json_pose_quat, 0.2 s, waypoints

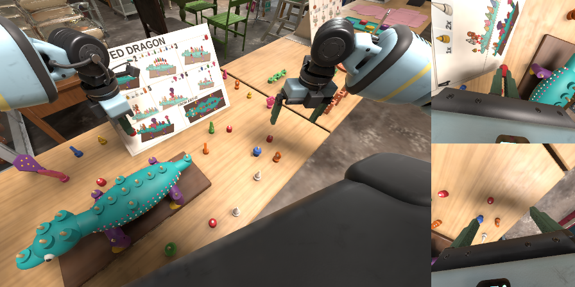R 439 -381 119, -1 0 -100, -34 -94 0, 110. L 592 74 118, 0 0 -100, -94 -35 0, 7. Base. Camera 199 -29 472, 56 -24 -80, -39 -92 0
{"right": {"position": [0.439, -0.381, 0.119], "rotation": [0.001, -0.985, 0.171, 0.004], "gripper": 0.110}, "left": {"position": [0.592, 0.074, 0.118], "rotation": [0.001, 0.821, -0.571, 0.001], "gripper": 0.007}, "base": [0.000, 0.000, 0.000]}

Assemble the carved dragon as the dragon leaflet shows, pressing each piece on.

{"right": {"position": [0.451, -0.365, 0.118], "rotation": [0.001, -0.982, 0.190, 0.004], "gripper": 0.070}, "left": {"position": [0.569, 0.066, 0.128], "rotation": [0.001, 0.819, -0.574, 0.001], "gripper": 0.000}}
